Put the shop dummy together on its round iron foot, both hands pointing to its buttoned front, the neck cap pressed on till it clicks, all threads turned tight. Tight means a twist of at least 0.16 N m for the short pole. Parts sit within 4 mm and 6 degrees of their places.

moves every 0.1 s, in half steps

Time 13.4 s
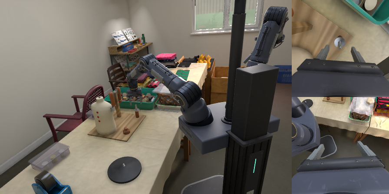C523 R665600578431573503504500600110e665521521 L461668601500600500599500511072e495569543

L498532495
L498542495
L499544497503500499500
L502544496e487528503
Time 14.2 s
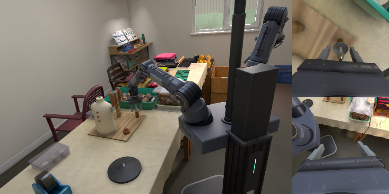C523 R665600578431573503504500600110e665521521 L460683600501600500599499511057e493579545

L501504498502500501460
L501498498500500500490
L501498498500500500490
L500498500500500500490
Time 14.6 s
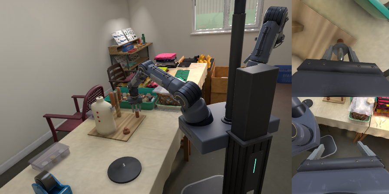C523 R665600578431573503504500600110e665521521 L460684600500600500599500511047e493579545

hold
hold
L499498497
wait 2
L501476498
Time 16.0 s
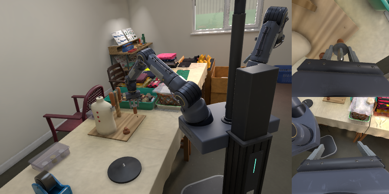C523 R665600578431573503504500600110e665521521 L459666583500600501596500527047e494557534

L491498391498472499500e502456461
L490496390498470499500e511460470
L493496392500470500500e513464473
L492496389500470500500e509468469
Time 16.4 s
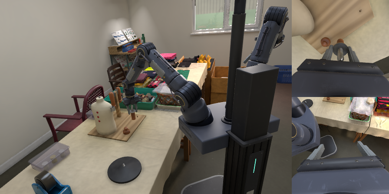C523 R665600578431573503504500600110e665521521 L457666561500600501588500547047e495548526

L490496388500470500500
L491496391498472499500
L492498389498472499500
L493498392500472500500
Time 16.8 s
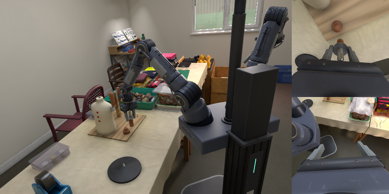C523 R665600578431573503504500600110e665521521 L455666540500600500578500563047e494542516

L492496389500470500500
L491496391500470500500
L490496388497470501500
L493496392498472499500
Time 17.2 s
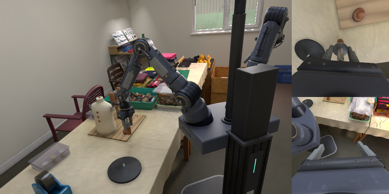C523 R665600578431573503504500600110e665521521 L453665513500600500559500581047e492539506

L492496394500472500500e486494446
L492498389500470500500e485496444
L492496389499470502500
L491496391500470500500
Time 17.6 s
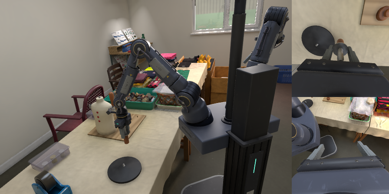C523 R665600578431573503504500600110e665521521 L451665490500600500541500591047e489538495

L493496392500472500500
L493498396500472500500
L492500403497474501500
L493510419498478499500
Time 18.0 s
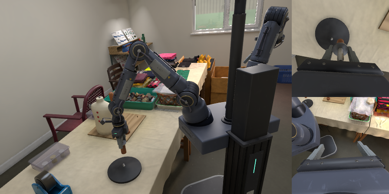C523 R665600578431573503504500600110e665521521 L449665468500600500521500598047e486540486

L496522440500484500500
L498532463500490500500
L500532482
L500518496
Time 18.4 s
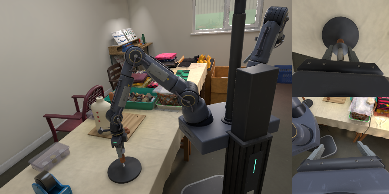C523 R665600578431573503504500600110e665521521 L448671459500600500512500599047e481545483

hold
L502498501
hold
hold
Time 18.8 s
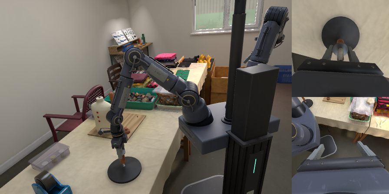C523 R665600578431573503504500600110e665521521 L448672459500600499512501599047e480546483

hold
hold
L502498501
hold
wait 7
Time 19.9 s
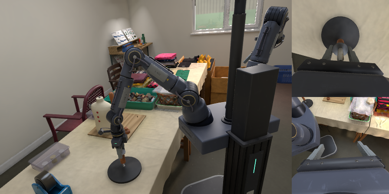C523 R665600578431573503504500600110e665521521 L448672459500600499512501599047e480546483

L501506498
L501516498502498501500
L501518498
L501516498
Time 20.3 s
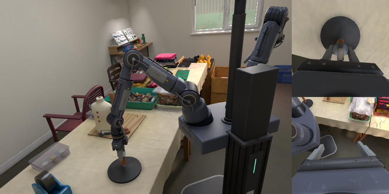C523 R665600578431573503504500600110e665521521 L448676459500600500512500599047e478548482

L501514498
L502512501
L502506501
L501502498
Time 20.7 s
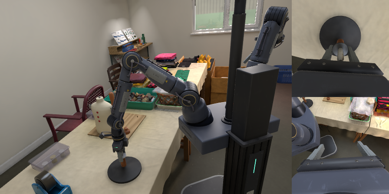C523 R665600578431573503504500600110e665521521 L448678459500600500512500599047e477550481

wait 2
L501498498
L501500498
L500502500
L500502500500504500500
L501502498500526500500e501500485
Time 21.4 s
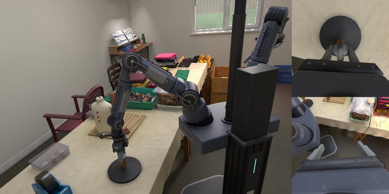C523 R665600578431573503504500600110e665521521 L448678459500600500515500599047e477550481

L501502498500554500500
L501502498499582502500
L501502498499598502500
L501502498500604500500
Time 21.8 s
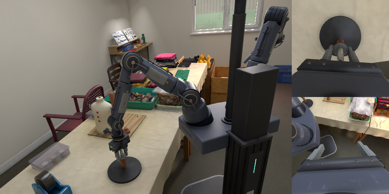C523 R665600578431573503504500600110e665521521 L448678459500600501569500572047e478549476

L501502498500608500500
L500502500499610502500e506500465
L500502500499608502500
L500502500499606502500
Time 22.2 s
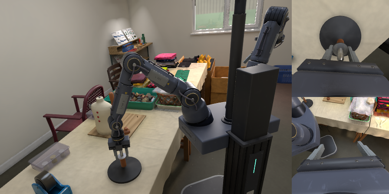C523 R665600578431573503504500600110e665521521 L448679458500600500600500501047e479549469

L502504501499606502500
L502504501502610501500
L502504501502608501500e509504460
L502504501502608501500
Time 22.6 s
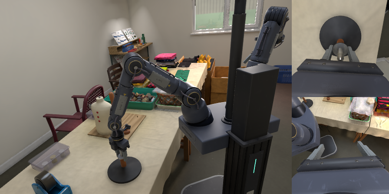C523 R665600578431573503504500600110e665521521 L448679459500600500577500437047e480549463

L502504501502610501500
L504504502502608501500
L504504502502608501500
L504504500502610501500
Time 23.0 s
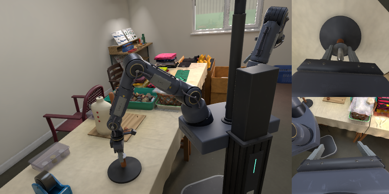C523 R665600578431573503504500600110e665521521 L447679459500600500499500400047e482550457

L504504500502608501500e508510461
L504504500500610500500
L504504500500606500500
L505504498500606500500
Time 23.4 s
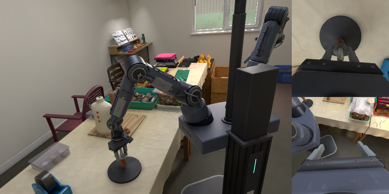C523 R665600578431573503504500600110e665521521 L448679459500600500427500431047e484551450

L505504498500610500500e511516461
L505504498500606500500
L504504497500608500500
L504504497500608500500
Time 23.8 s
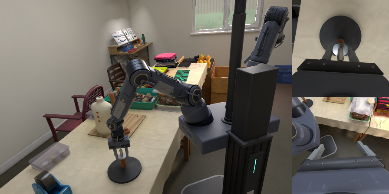C523 R665600578431573503504500600110e665521521 L448679459500600500400500504047e486554443

L504504497500608500500
L504504497500588500500
L504504497500570500514e502506492
L502504496500542500500
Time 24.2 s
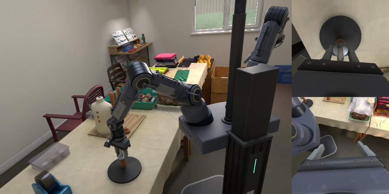C523 R665600578431573503504500600110e665521521 L448679459500600500420500559047e488556439

hold
hold
hold
hold
L502498501500496500500
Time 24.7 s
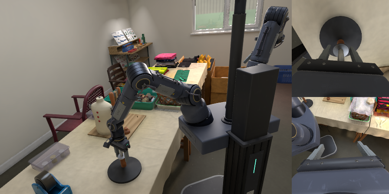C523 R665600578431573503504500600110e665521521 L448679459500600500421500561061e487556438

L502498501500472500500
L502500501500446500500
L500500500500418500500
L500498500500400500500
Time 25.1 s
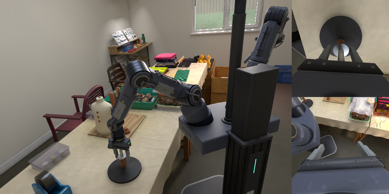C523 R665600578431573503504500600110e665521521 L448680459500600500404500528061e486554442

L500498500500392500500
L502500501500388500500
L500498500500390500500e491492527
L501498498501392498500
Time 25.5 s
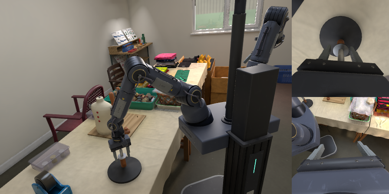C523 R665600578431573503504500600110e665521521 L448679459500600500414500449061e484552449

L501500498501392498500
L500500500500392500500
L500498500500390500500
L502498501500392500500
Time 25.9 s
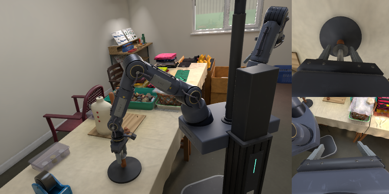C523 R665600578431573503504500600110e665521521 L448679459500600501469501405061e482550456

L500498500500392500500
L500498500501390498500
L500500500501390498500e492498525
L500500500500390500500
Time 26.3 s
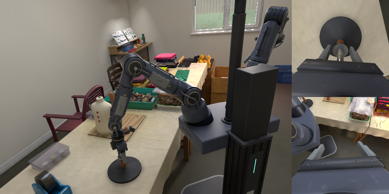C523 R665600578431573503504500600110e665521521 L448679459500600501557501418061e480549462

L501500498500390500500
L501498498500392500500
L502498501500392500500
L502500501500392500500e495502529
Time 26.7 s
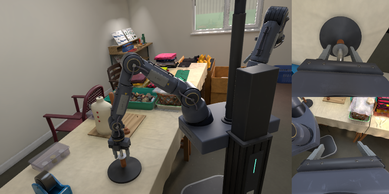C523 R665600578431573503504500600110e665521521 L448679459499600501599501485061e479549469

L500500500501388498500
L501498498501392498500
L500498500500392500500
L502500501500392500500
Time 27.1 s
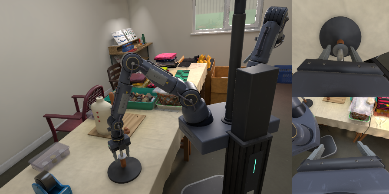C523 R665600578431573503504500600110e665521521 L448679459500600501584500554061e477550476

L501500498500388500500
L501500498500388500500e494506530
L500498500500390500500
L500498500501394498460
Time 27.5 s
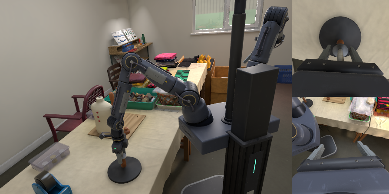C523 R665600578431573503504500600110e665521521 L448679459499600500516500599061e476552483

L500500500500410500460
L501500498500430500460
L503500499500460500500
hold
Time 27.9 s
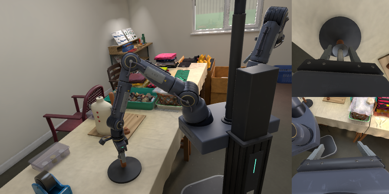C523 R665600578431573503504500600110e665521521 L448679459499600500456500590048e475553488

L502498501500500500460
L502498501500502500490
L502498501500500500490
L502498501500500500490
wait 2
L502498501500528500500
